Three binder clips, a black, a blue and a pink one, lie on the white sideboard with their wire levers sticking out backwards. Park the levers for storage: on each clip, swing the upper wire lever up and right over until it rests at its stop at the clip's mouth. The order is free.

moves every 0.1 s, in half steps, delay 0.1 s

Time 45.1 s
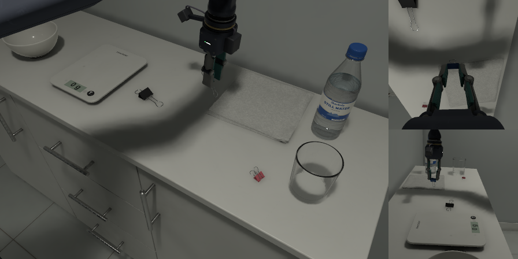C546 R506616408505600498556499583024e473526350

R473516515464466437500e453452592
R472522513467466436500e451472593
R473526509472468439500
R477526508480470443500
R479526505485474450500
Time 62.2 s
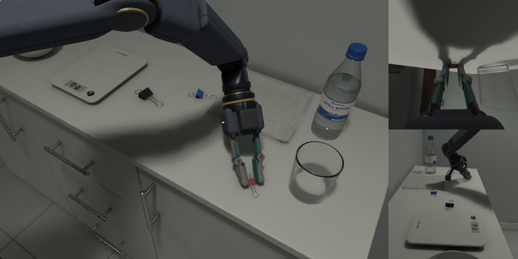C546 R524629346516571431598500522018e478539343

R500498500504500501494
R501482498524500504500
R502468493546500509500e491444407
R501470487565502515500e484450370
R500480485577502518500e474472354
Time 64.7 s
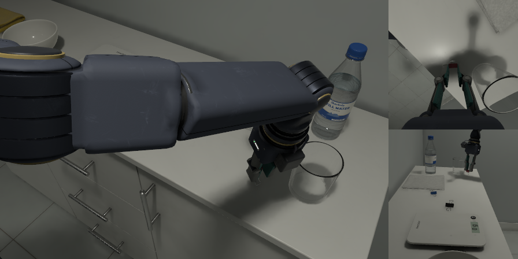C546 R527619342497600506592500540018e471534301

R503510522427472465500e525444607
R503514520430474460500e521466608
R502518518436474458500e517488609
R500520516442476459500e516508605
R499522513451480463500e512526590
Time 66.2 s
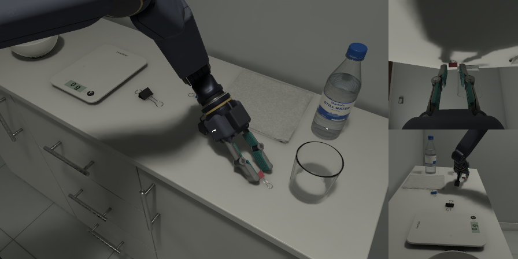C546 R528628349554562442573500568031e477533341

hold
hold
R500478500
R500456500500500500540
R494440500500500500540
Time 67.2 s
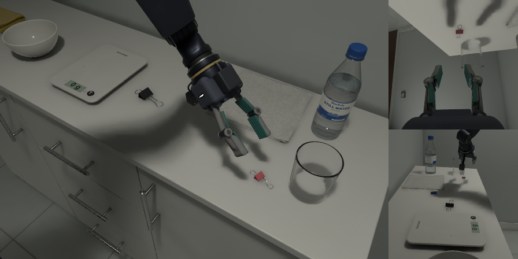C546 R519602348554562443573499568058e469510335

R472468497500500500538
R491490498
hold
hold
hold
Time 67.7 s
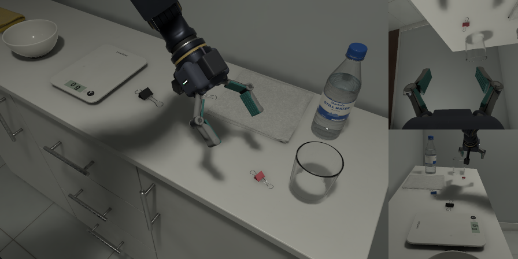C546 R515598347554562443573499568096e466506334

hold
hold
hold
hold
hold
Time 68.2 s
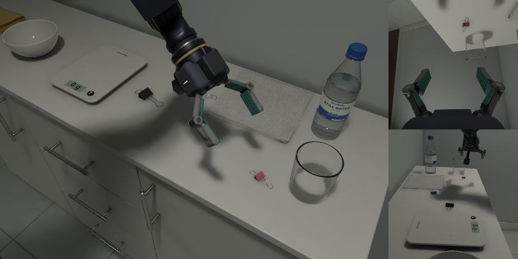C546 R515598347554562443573499568096e466506334

hold
hold
hold
hold
hold
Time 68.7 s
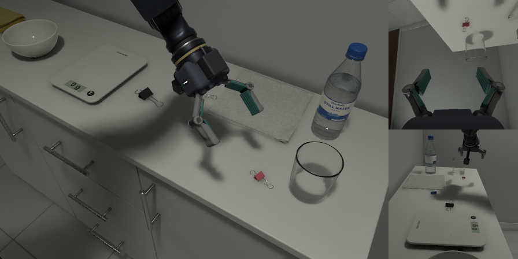C546 R515598347554562443573499568096e466506334

done
